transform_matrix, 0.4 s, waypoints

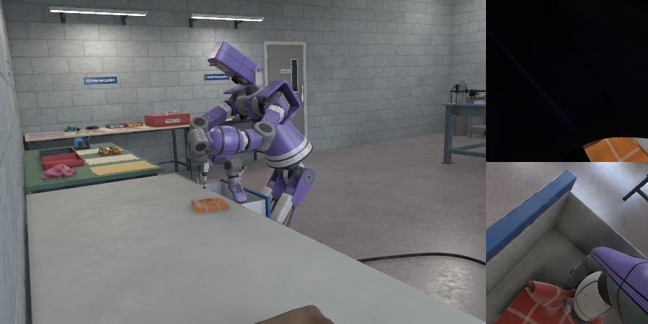R 273 115 684, 4 -49 -87, -7 87 -49, 0, tips 13 49 120, 23 56 126, 4 59 126, -13 51 122. L 516 309 888, -2 -5 -100, 33 94 -5, 47, tips 15 -16 124, 21 -77 126, 4 -78 125, -12 -78 122. Base. Camera 1126 1773 1257, -47 -86 -18, -87 48 -5
right matrix: -0.996 -0.072 0.044 0.273 -0.084 0.868 -0.489 0.115 -0.003 -0.491 -0.871 0.684; gripper: 0.000; thumb: 0.013 0.049 0.120; index: 0.023 0.056 0.126; middle: 0.004 0.059 0.126; ring: -0.013 0.051 0.122
left matrix: -0.942 0.334 -0.024 0.516 0.335 0.941 -0.048 0.309 0.007 -0.053 -0.999 0.888; gripper: 0.047; thumb: 0.015 -0.016 0.124; index: 0.021 -0.077 0.126; middle: 0.004 -0.078 0.125; ring: -0.012 -0.078 0.122
base: 0.000 0.000 0.000

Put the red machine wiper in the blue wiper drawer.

right matrix: -0.996 -0.072 0.043 0.273 -0.084 0.874 -0.478 0.123 -0.004 -0.480 -0.877 0.676; thumb: 0.019 0.071 0.108; index: 0.020 0.035 0.116; middle: 0.005 0.047 0.120; ring: -0.013 0.050 0.121
left matrix: -0.942 0.334 -0.024 0.516 0.335 0.941 -0.048 0.309 0.006 -0.053 -0.999 0.888; middle: 0.004 -0.077 0.126
